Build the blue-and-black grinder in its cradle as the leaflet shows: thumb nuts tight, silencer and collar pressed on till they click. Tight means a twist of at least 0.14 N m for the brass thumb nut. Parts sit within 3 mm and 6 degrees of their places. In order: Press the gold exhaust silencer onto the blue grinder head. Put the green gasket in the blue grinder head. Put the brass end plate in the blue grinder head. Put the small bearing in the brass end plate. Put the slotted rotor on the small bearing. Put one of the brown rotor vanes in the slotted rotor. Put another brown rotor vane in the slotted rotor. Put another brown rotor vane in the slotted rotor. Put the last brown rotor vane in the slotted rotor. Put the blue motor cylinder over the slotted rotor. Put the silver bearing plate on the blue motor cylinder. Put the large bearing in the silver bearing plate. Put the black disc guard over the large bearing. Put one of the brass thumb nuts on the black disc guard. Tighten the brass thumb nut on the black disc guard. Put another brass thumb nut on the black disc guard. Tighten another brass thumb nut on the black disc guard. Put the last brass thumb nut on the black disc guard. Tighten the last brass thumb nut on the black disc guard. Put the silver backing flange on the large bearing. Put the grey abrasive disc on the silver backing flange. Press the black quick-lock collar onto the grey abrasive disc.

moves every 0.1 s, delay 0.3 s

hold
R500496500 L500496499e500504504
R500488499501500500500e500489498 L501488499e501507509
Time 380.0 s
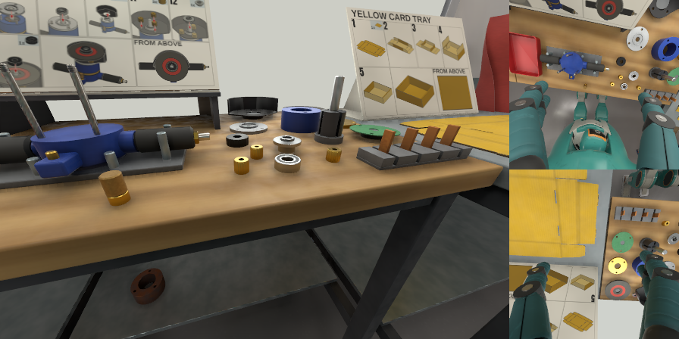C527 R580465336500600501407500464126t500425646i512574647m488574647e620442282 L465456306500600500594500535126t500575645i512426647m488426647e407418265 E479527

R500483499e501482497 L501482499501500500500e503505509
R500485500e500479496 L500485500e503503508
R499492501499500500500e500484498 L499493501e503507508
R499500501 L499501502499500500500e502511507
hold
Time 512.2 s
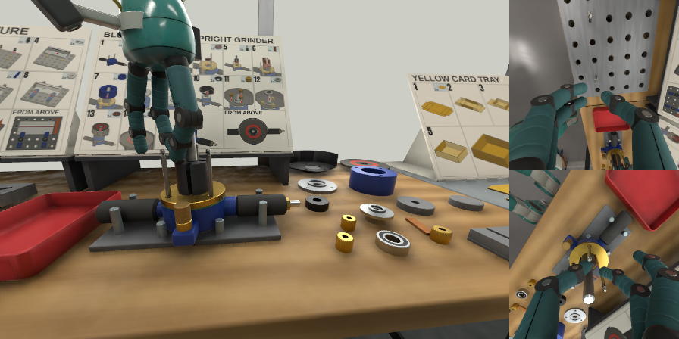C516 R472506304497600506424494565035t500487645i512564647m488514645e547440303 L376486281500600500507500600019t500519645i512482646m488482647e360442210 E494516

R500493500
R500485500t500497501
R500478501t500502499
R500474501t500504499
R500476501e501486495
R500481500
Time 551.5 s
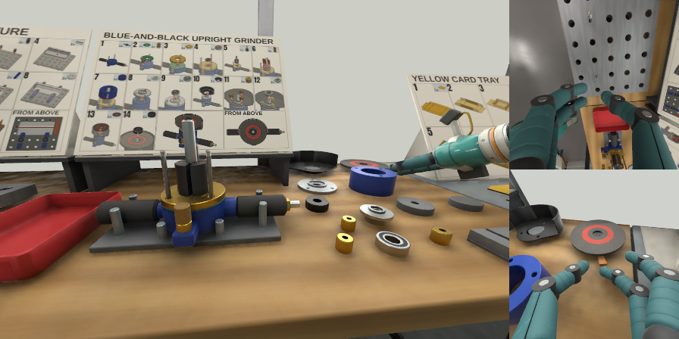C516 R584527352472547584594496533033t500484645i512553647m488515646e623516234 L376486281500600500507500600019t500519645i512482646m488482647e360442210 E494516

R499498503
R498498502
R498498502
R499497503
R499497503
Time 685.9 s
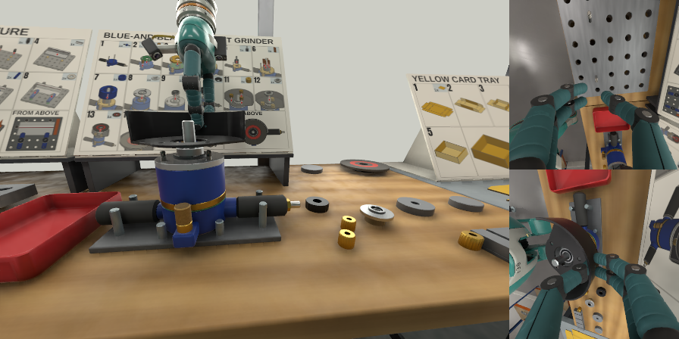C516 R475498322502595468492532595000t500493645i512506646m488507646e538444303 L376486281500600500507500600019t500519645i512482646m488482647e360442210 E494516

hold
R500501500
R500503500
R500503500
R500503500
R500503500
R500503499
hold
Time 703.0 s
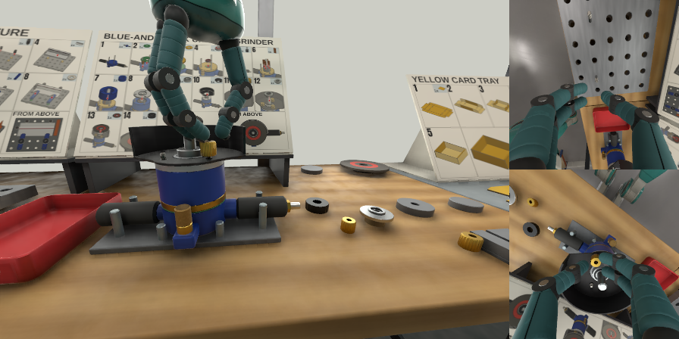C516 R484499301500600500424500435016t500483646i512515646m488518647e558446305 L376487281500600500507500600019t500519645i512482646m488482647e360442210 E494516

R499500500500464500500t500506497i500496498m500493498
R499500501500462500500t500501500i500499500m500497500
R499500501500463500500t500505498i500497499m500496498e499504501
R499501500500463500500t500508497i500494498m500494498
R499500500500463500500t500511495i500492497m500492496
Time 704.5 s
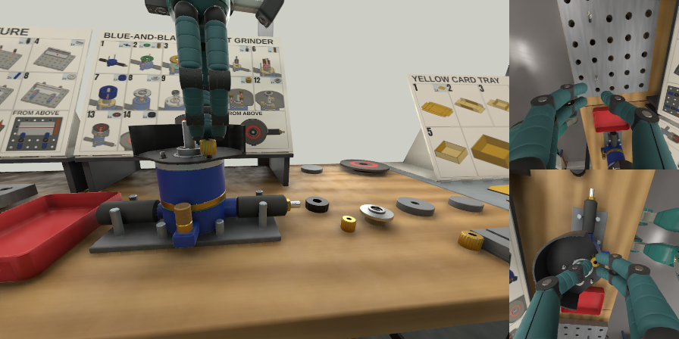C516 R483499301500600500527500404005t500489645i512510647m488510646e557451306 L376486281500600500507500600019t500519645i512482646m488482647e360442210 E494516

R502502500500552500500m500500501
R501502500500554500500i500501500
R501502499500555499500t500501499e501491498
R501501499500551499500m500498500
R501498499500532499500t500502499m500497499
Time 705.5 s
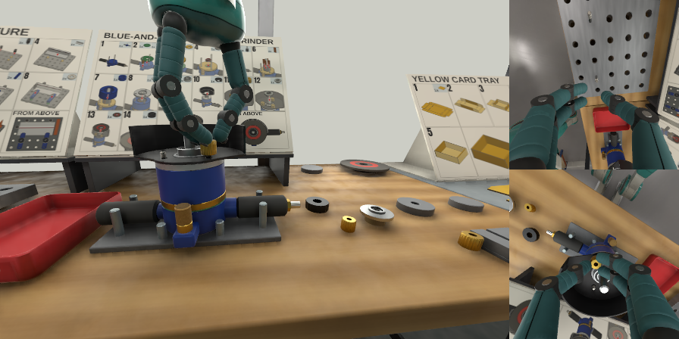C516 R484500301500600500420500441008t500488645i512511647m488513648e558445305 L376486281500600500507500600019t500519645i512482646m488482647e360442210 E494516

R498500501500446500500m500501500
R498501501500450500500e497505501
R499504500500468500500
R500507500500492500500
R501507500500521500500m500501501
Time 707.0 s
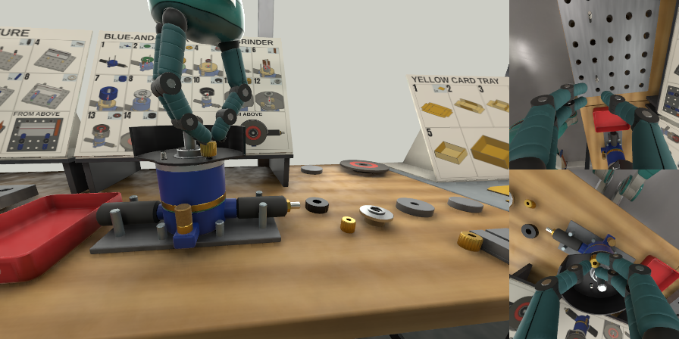C516 R484500301499600501422500437005t500487645i512511647m488508645e559446305 L376486281500600500507500600019t500519645i512482646m488482647e360442210 E494516

R499500501500447500500 Le500501500
R499499502500446500500
R499502501500450500500m500499500
R499503500500469501500
R500508499500492500500
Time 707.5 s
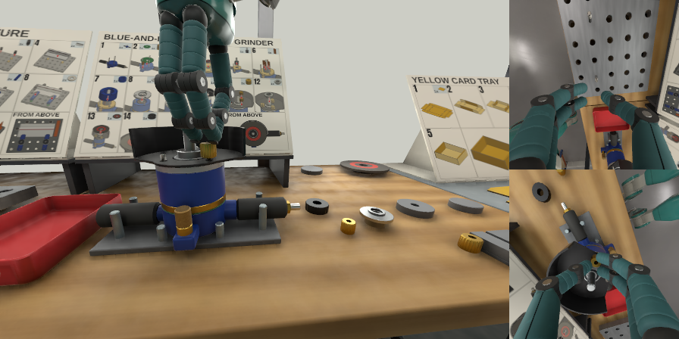C516 R484500301500600500469500405006t500488645i512511647m488511647e558449305 L376487281500600500507500600019t500519645i512482646m488482647e360442210 E494516

R500506500500520500500e501495499
R501503500500543500500
R502502500500553499500t500500501
R502503499500555499500i500500499
R501502499500555499500m500498499
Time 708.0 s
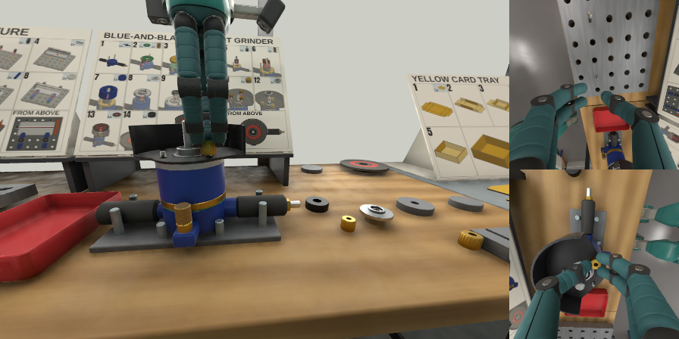C516 R484501302500600500521500402006t500488645i512511647m488511647e557451306 L376486281500600500507500600019t500519645i512482646m488482647e360442210 E494516

R501501499500551500500e502491498
R501498500500533500500t500501499m500497499
R501494500500509500500
R500494501500480500500t500502499
R500497501500458500500
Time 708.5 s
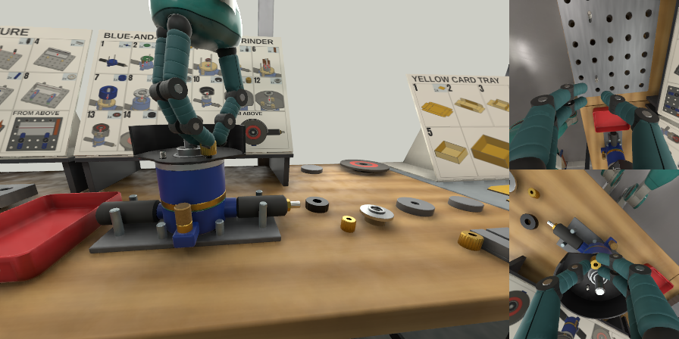C516 R484501301500600500426500433008t500487646i512511646m488512647e558447305 L376486281500600500507500600019t500519645i512482646m488482647e360442210 E494516

R499500501500448500500t500501500m500499500e499508502
R499501501500446500500t500499500m500501500
R499500501500446500500t500499500
R499500501500450500500e497506501
R499505500500469500500
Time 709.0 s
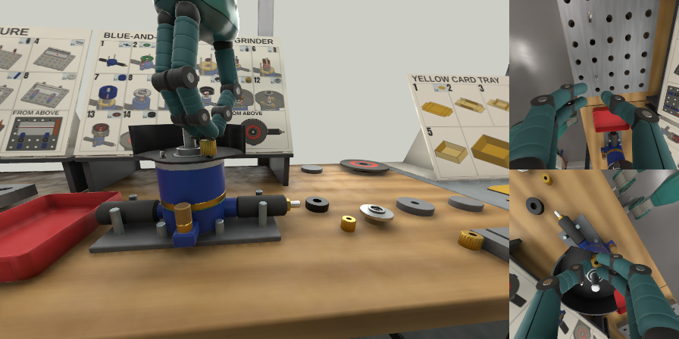C516 R484499302500600500450500413005t500488645i512511646m488510646e558448306 L376486281500600500507500600019t500519645i512482646m488482647e360442210 E494516

R499508500500492500500
R500508500500521500500m500501501
R501507500500543500500e502495499
R501506501500553499500m500503503
R501506501500555499500m500504504
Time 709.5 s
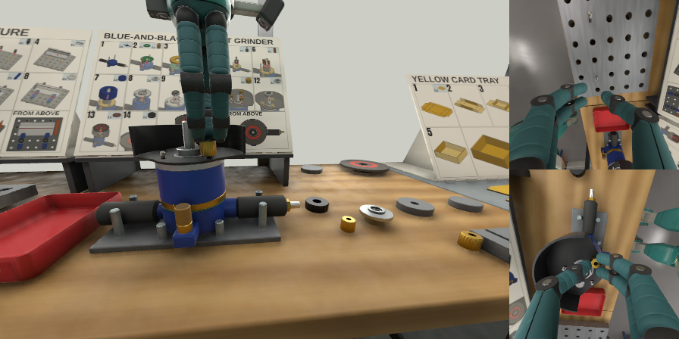C516 R484500302500600500525500403006t500488645i512511646m488509645e557452306 L376486281500600500507500600019t500519645i512482646m488482647e360442210 E494516

R501506500500556499500m500505504
R502505500500552499500m500506505e501492498
R502502501500533499500m500507505e500492498
R501499501500509499500m500507505
R500499502500481500500m500507504
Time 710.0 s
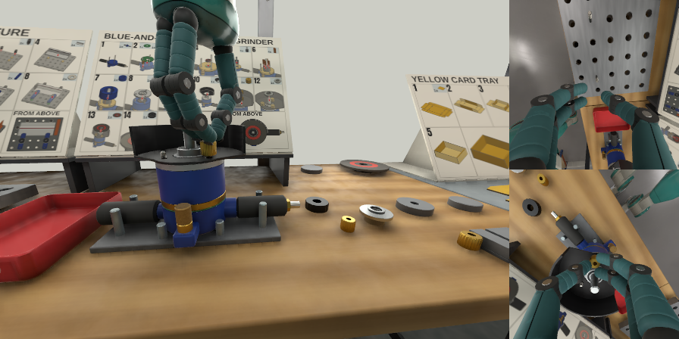C516 R484500301499600500439500421005t500488645i512511646m488507644e558448306 L376486281500600500507500600019t500519645i512482646m488482647e360442210 E494516

R499500502500458500500
R499501501500448500500m500501500
R499500501500446500500m500497497e499508502
R499500500500446500500
R499500500500450500500
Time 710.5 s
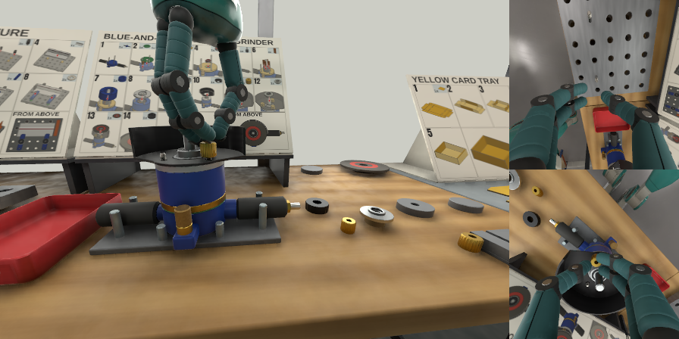C516 R484500301500600500434500425008t500488645i512511646m488514649e558448305 L376487281500600500507500600019t500519645i512482646m488482647e360442210 E494516

R499499500500469500500e499501500
R500500501500489500500
hold
R500501500
R500501500
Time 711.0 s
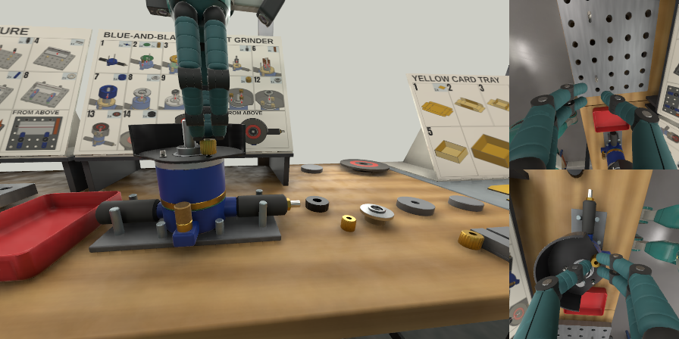C516 R484499302500600500526500403007t500488645i512511646m488511647e557451306 L376486281500600500507500600019t500519645i512482646m488482647e360442210 E494516

R500504500
R500508500500504500500
R501507500500522500500m500499500
R501503500500542500500
R502502499500552500500i500500501m500498500e503494499
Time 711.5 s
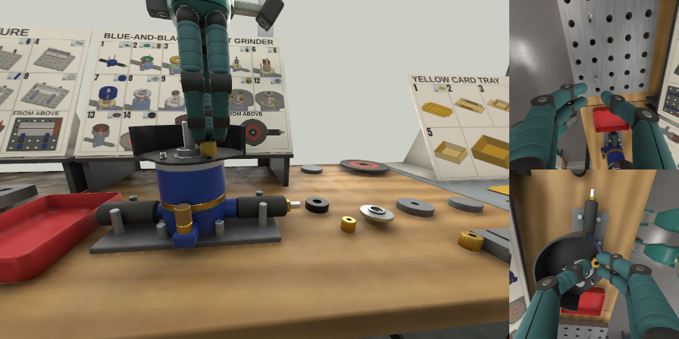C516 R484500302500600500527500404007t500488645i512511646m488512647e557452306 L376486281500600500507500600019t500519645i512482646m488482647e360442210 E494516

R502502499500555499500t500501500
R501501499500555499500m500497499
R501500499500551500500m500496499e501491498
R501497500500532500500m500495499
R500493500500508500500t500502500
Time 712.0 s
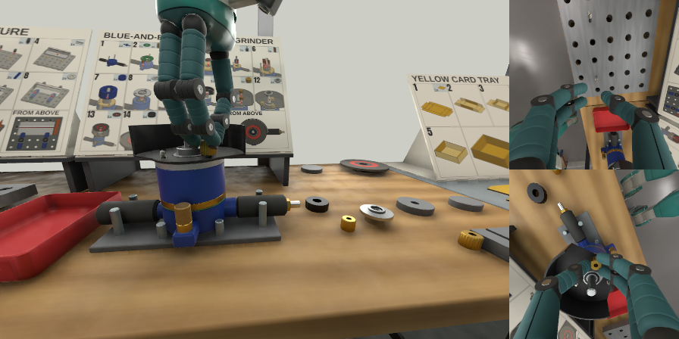C516 R484501301500600500456500410009t500487646i512511647m488513647e558450306 L376486281500600500507500600019t500519645i512482646m488482647e360442210 E494516

R500495501500479500500
R500498501500457500500m500497499
R500500501500448500500m500498499e497505501
R499500501500446500500
R499500501500446500500t500499500m500501500
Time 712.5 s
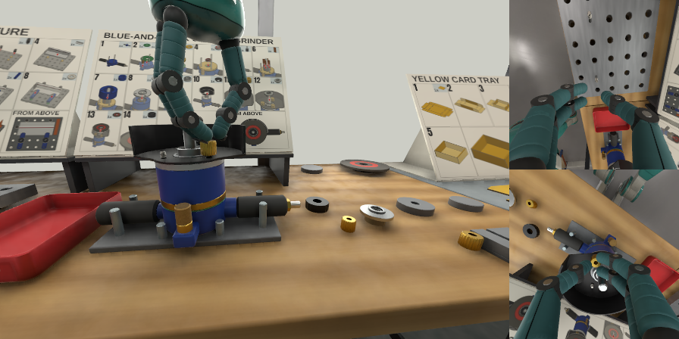C516 R484499301500600500428500431005t500488646i512511647m488510647e558447305 L376486281500600500507500600019t500519645i512482646m488482647e360442210 E494516

R499501500500450500500m500502501
R499504500500468500500
R499507500500492500500m500502501
R501508500500521500500m500503501e503500500
R501507500500543500500m500504502e502495499
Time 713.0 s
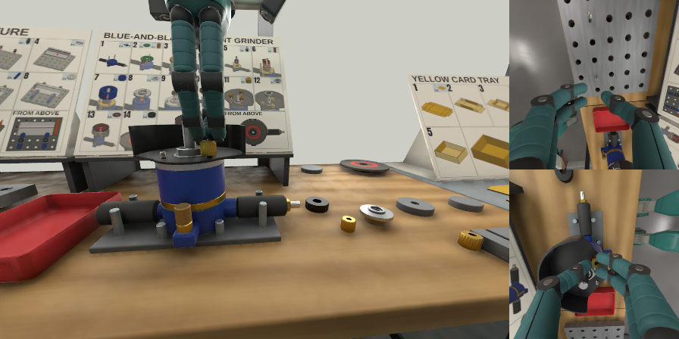C516 R484500302500600500508500400005t500488646i512511647m488509646e557452306 L376486281500600500507500600019t500519645i512482646m488482647e360442210 E494516

R501506501500553499500m500506503e502494499
R501506501499555499500e502494499
R501506500500556499500m500507504
R501505500500552499500m500508505
R501502500500533499500
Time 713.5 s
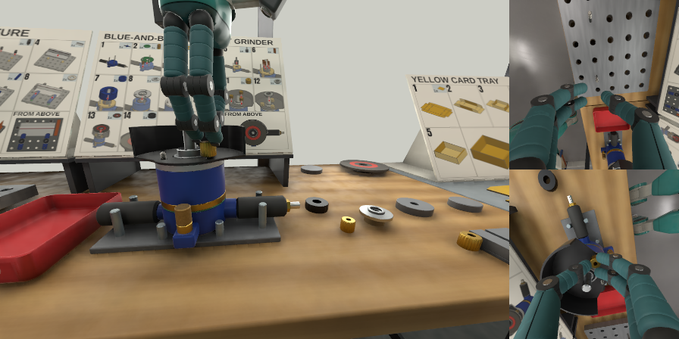C516 R484500302499600500476500403005t500487646i512511647m488507644e558450306 L376486281500600500507500600019t500519645i512482646m488482647e360442210 E494516

R501498501500509499500m500509505
R500499502500481500500m500509504
R499500501499458500500m500508503
R499500501500448500500m500500499e498505501
R499499501500446500500m500496498
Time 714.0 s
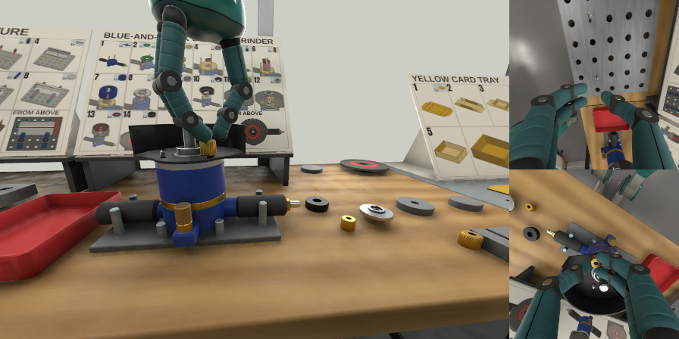C516 R484499301500600500420500440005t500487646i512511647m488509646e558447305 L376486281500600500507500600019t500519645i512482646m488482647e360442210 E494516

R499500501500446500500m500495498
R499502501500450500500
R499504500500469500500m500498499
R500507500500493500500
R500506500500521500500e504498500
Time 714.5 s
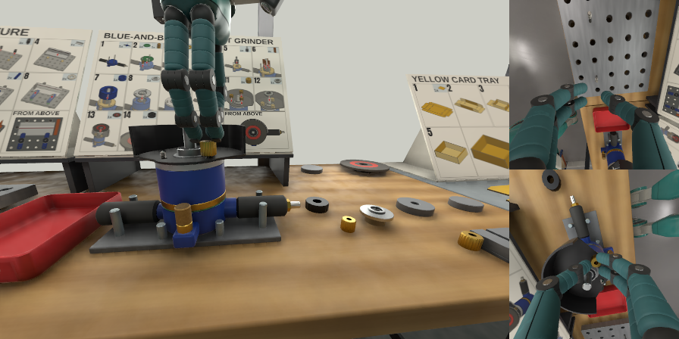C516 R484499302500600500499500400008t500488646i512511647m488513647e557452306 L376486281500600500507500600019t500519645i512482646m488482647e360442210 E494516

R501503500500543500500e503493499
R502502500500552500500
R501502499500554500500t500501500m500498500
R501502499500555499500t500502499i500500499e500491498
R501501499500552499500m500497500
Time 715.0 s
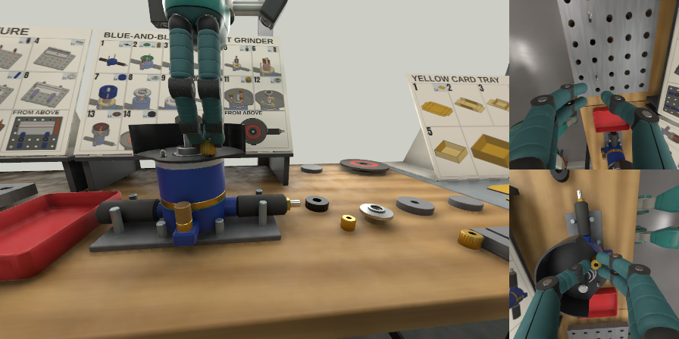C516 R484501302500600500495500400008t500487646i512511647m488513647e557452306 L376486281500600500507500600019t500519645i512482646m488482647e360442210 E494516

R501497500500533500500m500496499
R501494500500508500500
R500494501500479500500t500502499m500495498
R499497501500457500500m500497499
R499500501500448500500t500499500m500498499e498505501
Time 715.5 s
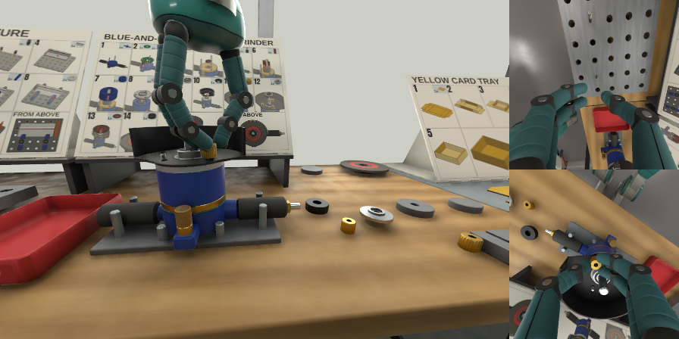C516 R484502301500600500420500440008t500487646i512511646m488513648e558449305 L376487281500600500507500600019t500519645i512482646m488482647e360442210 E494516

R499500501500446500500i500500501m500501500
R499500501500446500500
R499501500500450501500
R499504500500469500500
R500507500500492500500
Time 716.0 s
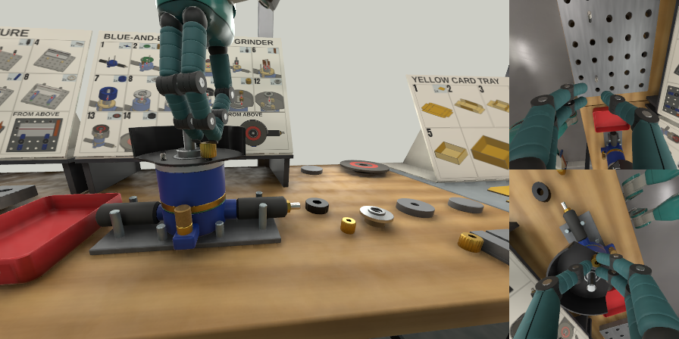C516 R484500302500600500479500402005t500488645i512511646m488509646e558451306 L376487281500600500507500600019t500519645i512482646m488482647e360442210 E494516

R501507500500521500500m500502501
R501507501500544500500m500503502e502494499
R501506501500553499500m500504503
R501506501500555499500m500505504
R501506500500555499500
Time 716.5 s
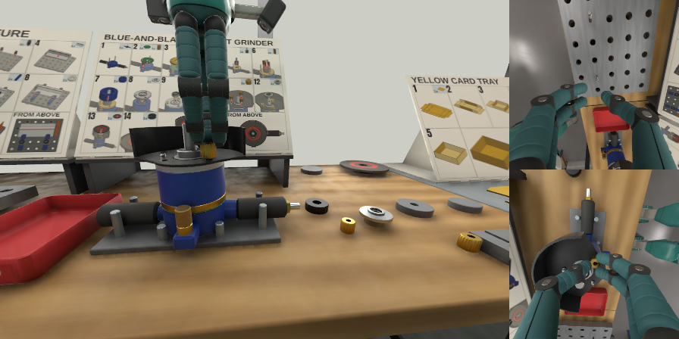C516 R484501301500600500514500401005t500488645i512511647m488508644e557454307 L376487281500600500507500600019t500519645i512482646m488482647e360442210 E494516

R502505500500552499500m500506505
R501502501500533499500m500507505
R501499501500509499500m500507505
R500499502500481499500m500507504e500498500
R499500502500459500500m500507503
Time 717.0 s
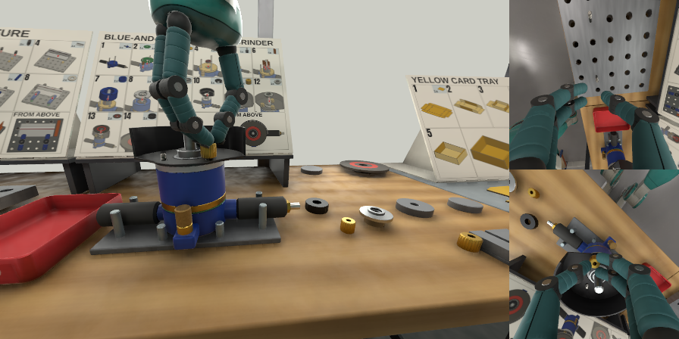C516 R484501301499600500426499433005t500488645i512511647m488508645e558450306 L376487281500600500507500600019t500519645i512482646m488482647e360442210 E494516

R499501501500449500500
R499501500500446500500m500503501
R499500500500446500500m500497498e498506501
R499500501500450500500
R499500501500468500500m500496498
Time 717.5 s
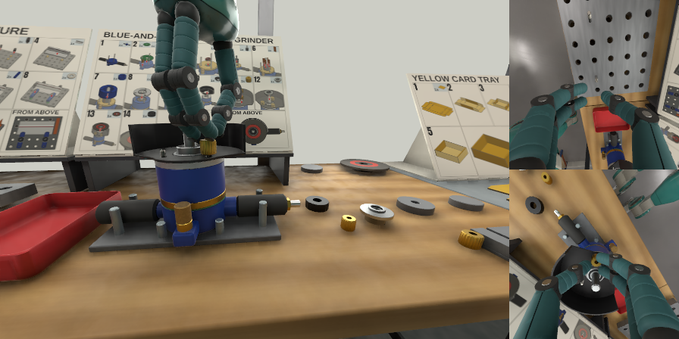C516 R484499302500600500459500409008t500488645i512511647m488515649e558450306 L376486281500600500507500600019t500519645i512482646m488482647e360442210 E494516

hold
hold
hold
hold
hold
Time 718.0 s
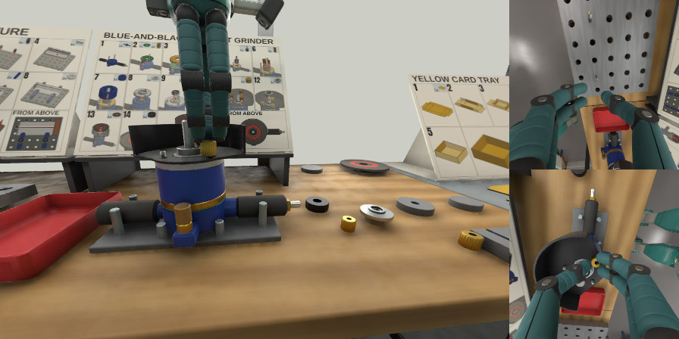C516 R484499302500600500527500404007t500488645i512511647m488512647e557453306 L376486281500600500507500600019t500519645i512482646m488482647e360442210 E494516

R500505500
R500508500500503500500
R501507500500522500500m500499499e502500500
R502503500500543500500e503494499
R502502500500553499500
R501502499500554499500t500501500
R501502499500554500500m500497499e503494499
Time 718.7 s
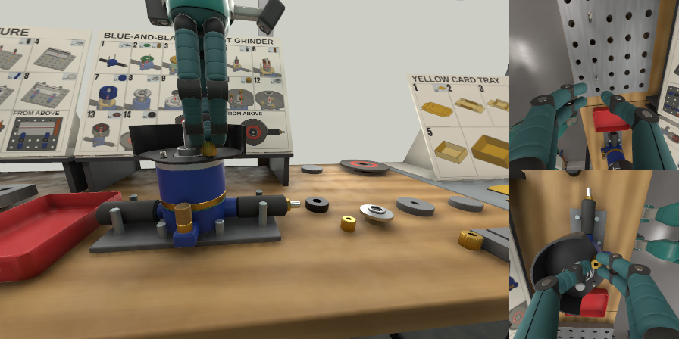C516 R484501302500600500513500401007t500487645i512511647m488512647e557454307 L376486281500600500507500600019t500519645i512482646m488482647e360442210 E494516

R501501499500551500500i500500499
R501497500500532500500m500496499
R500493500500508500500t500502500
R500494501500480500500m500495499
R499498501500457500500m500498499e499504501
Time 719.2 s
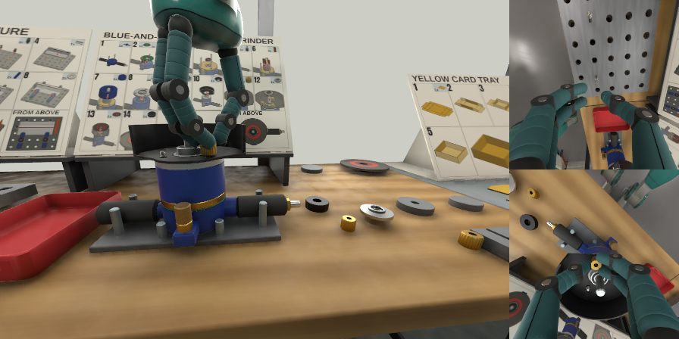C516 R484501301500600500425500434008t500487646i512511647m488513647e558450306 L376486281500600500507500600019t500519645i512482646m488482647e360442210 E494516

R499500501500448500500t500499500i500500501m500501500
R499500501500446500500t500499500
R499500501500446500500e499506501
R499501500500450500500
R499504500500469500500
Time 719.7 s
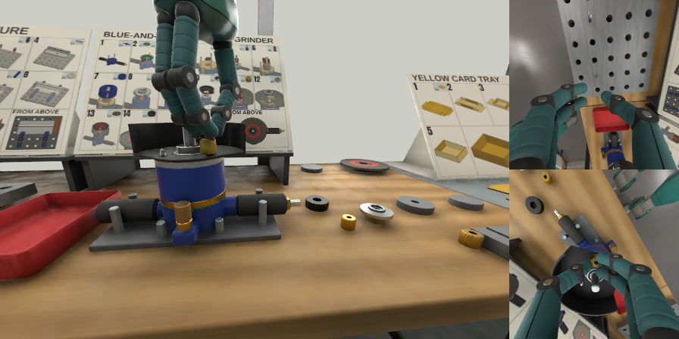C516 R484499302500600500460500409004t500489645i512511646m488509646e558450306 L376486281500600500507500600019t500519645i512482646m488482647e360442210 E494516

R500508500500493500500
R501506500500521500500
R501503500500543500500e502494499
R501502500500552500500
R502502500500554499500t500501500
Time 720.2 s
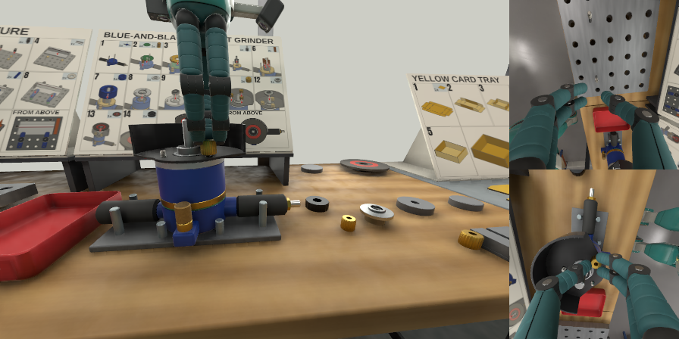C516 R484501302500600500525500403007t500488646i512511647m488511646e557454307 L376486281500600500507500600019t500519645i512482646m488482647e360442210 E494516

R501502499500555499500
R501501499500552500500i500500499m500497500e500491498
R501497499500533500500
R500494500500508500500t500502499
R500495501500480500500m500496499
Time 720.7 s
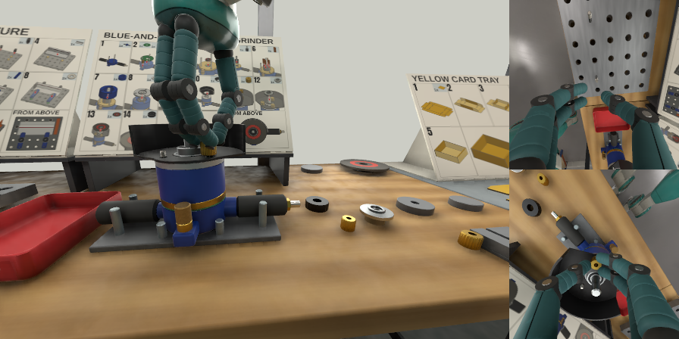C516 R484501301500600500439500421008t500487646i512511647m488513647e558451306 L376486281500600500507500600019t500519645i512482646m488482647e360442210 E494516

R500497501500458500500i500500501m500498500
R499500501500448500500m500500499
R498500501500446500500t500499500m500501500e497505501
R499500501500446500500m500502500
R499501501500450500500
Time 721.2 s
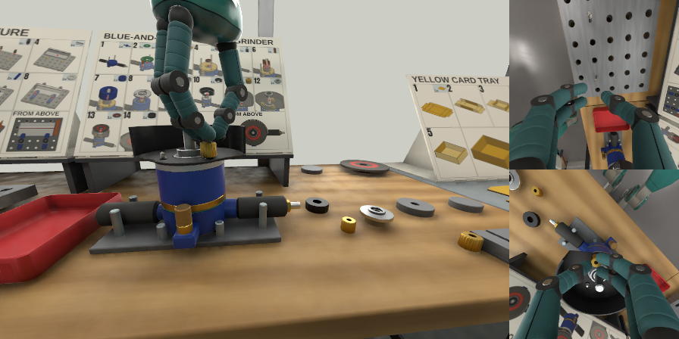C516 R484500301500600500442500419005t500489645i512511646m488510647e558451306 L376487281500600500507500600019t500519645i512482646m488482647e360442210 E494516

R499505500500469500500
R500507500500492500500
R501507500500521500500
R502507501500543500500m500503502e504498500
R502506501500553499500m500504503e502493499
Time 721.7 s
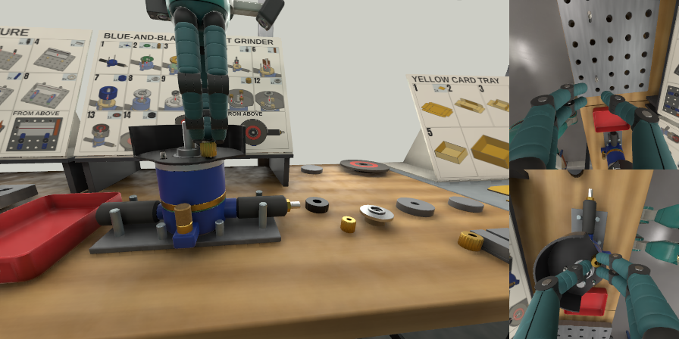C516 R483500302500600500523500403006t500488645i512511647m488510646e557454307 L376486281500600500507500600019t500519645i512482646m488482647e360442210 E494516

R502506501500555499500m500505504
R501506500500556499500
R501505500500552499500m500505504
R501502500500533499500m500506505
R501499501500509499500m500507505
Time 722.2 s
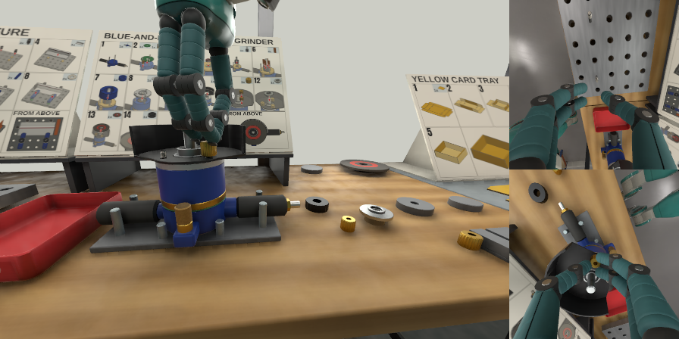C516 R484500302499600500457500410005t500488645i512511647m488509644e558452306 L376486281500600500507500600019t500519645i512482646m488482647e360442210 E494516

R501499501500481499500m500507504e499499500
R500500501500458500500m500507503
R499501501499448500500
R498501501499447500500m500506502e497506501
R499500501500446500500m500499499
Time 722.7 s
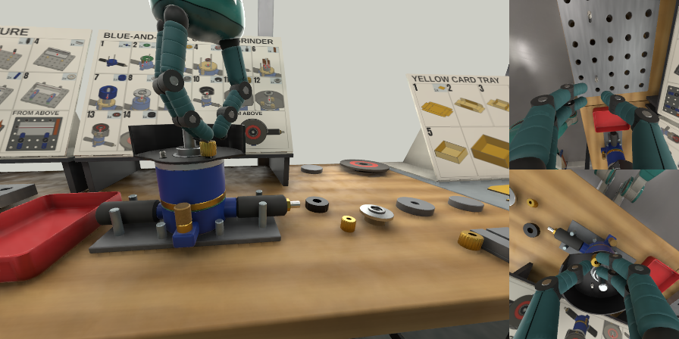C516 R484499301500600500428500431006t500488645i512511647m488510647e558450306 L376486281500600500507500600019t500519645i512482646m488482647e360442210 E494516

R499501500500450500500m500496498
R499505500500469500500m500496497
R500507500500492500500m500497498
R501506500500520500500
R501503500501543500500e503494499
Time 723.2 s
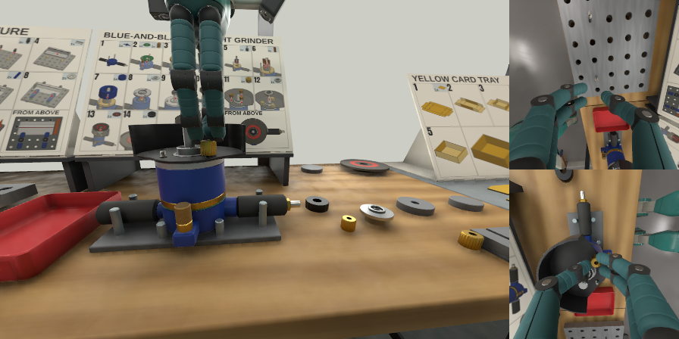C516 R484500302500600500517500401008t500488645i512511647m488514648e557454307 L376486281500600500507500600019t500519645i512482646m488482647e360442210 E494516

R501502500501553500500
R501502500500555500500m500498500
R501502499500555500500t500501500i500500499
R501501499500551499500m500497499e503492499
R501497500500532500500t500502500
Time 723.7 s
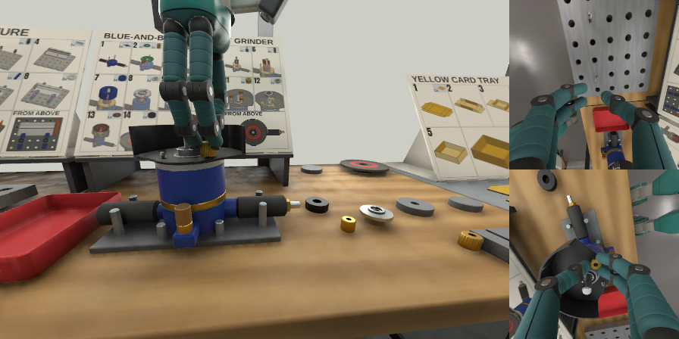C516 R484502302500600500475500403008t500487645i512511647m488513647e557454307 L376486281500600500507500600019t500519645i512482646m488482647e360442210 E494516

R501493500500508500500t500502500
R500494501500480500500t500502500m500496499
R499498501499458500500m500498500
R499500501499448500500t500499500m500500501e498506501
R499500501500446500500t500499500m500501500
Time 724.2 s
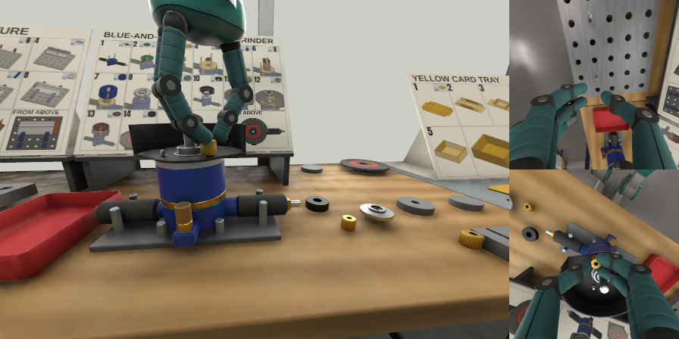C516 R484500301500600500420500440006t500488645i512511646m488511646e558450306 L376486281500600500507500600019t500519645i512482646m488482647e360442210 E494516

R499500501500446501500i500500501
R499500501500450501500m500501500
R499500501501469500500
R499500500500489500500
R500500499500498500500
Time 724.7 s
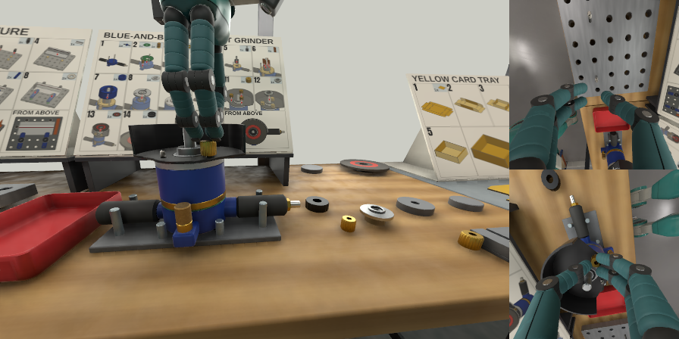C516 R484499302500600500499500400006t500488645i512511646m488510646e557454307 L376486281500600500507500600019t500519645i512482646m488482647e360442210 E494516

hold
hold
R500504500
R500508500500503500500e501500500
R500508500500522500500
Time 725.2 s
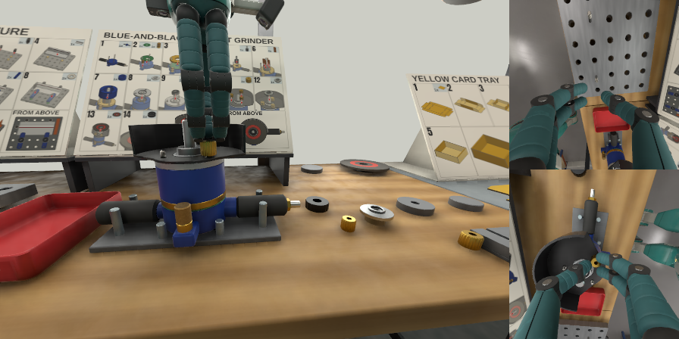C516 R484499302500600500527500404006t500488646i512511647m488511647e557455307 L376486281500600500507500600019t500519645i512482646m488482647e360442210 E494516

R501507501500543499500
R501506501500553499500m500503503
R501506501500555499500e502494499
R502506501500555499500m500504504
R502506500500551499500m500505504
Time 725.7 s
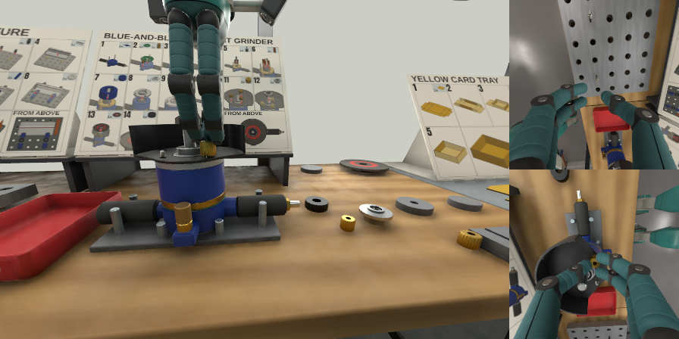C516 R484500301500600500495500400005t500488646i512511647m488509644e557454307 L376486281500600500507500600019t500519645i512482646m488482647e360442210 E494516

R501503500500532499500m500505504
R501499501500509499500m500506504
R501499502500481499500m500507503
R500500502500458500500
R499500501500448500500m500500499e498506501
